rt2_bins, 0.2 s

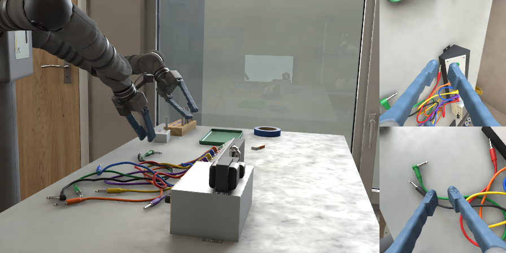R 503 -140 94, 38 41 -83, 73 -68 0, 19. L 660 46 138, 53 -53 -66, 47 -47 75, 19. Camera 477 -1558 388, 11 98 -18, 99 -11 2

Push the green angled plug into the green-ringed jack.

0 118 148 123 129 126 152 215 128 128 128 128 128 128 216
